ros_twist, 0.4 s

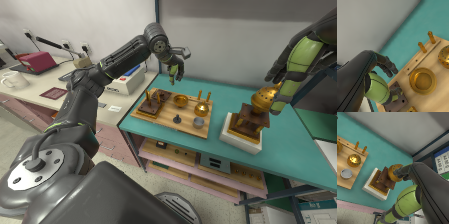R 359 -48 1195, 0 0 -100, 100 0 0, 96, tips 15 -12 123, 21 106 124, 4 106 125, -13 107 122, -28 104 102. L 534 256 1039, 3 2 -100, -99 11 -2, 30, tips 15 -24 124, 24 -69 125, 7 -70 125, -10 -41 63, -21 -39 59. Camera 92 41 1327, 60 35 -72, 50 -87 0

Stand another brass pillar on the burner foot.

right_twist: {linear: {x: -0.001, y: 0.000, z: 0.000}, angular: {x: 0.00, y: 0.00, z: 0.00}}
right_gripper: {position: 0.096}
right_thumb: {thumb_x: 0.000, thumb_y: 0.000, thumb_z: 0.000}
right_index: {index_x: 0.000, index_y: 0.000, index_z: 0.000}
right_middle: {middle_x: 0.000, middle_y: 0.000, middle_z: 0.000}
right_ring: {ring_x: 0.000, ring_y: 0.000, ring_z: 0.000}
right_little: {little_x: 0.000, little_y: 0.000, little_z: 0.000}
left_twist: {linear: {x: 0.161, y: -0.172, z: -0.005}, angular: {x: 0.00, y: 0.04, z: -0.61}}
left_gripper: {position: 0.031}
left_thumb: {thumb_x: 0.000, thumb_y: 0.000, thumb_z: 0.000}
left_index: {index_x: 0.000, index_y: 0.000, index_z: 0.000}
left_middle: {middle_x: 0.000, middle_y: 0.000, middle_z: 0.000}
left_ring: {ring_x: 0.000, ring_y: 0.000, ring_z: 0.003}
left_little: {little_x: 0.000, little_y: 0.000, little_z: 0.000}
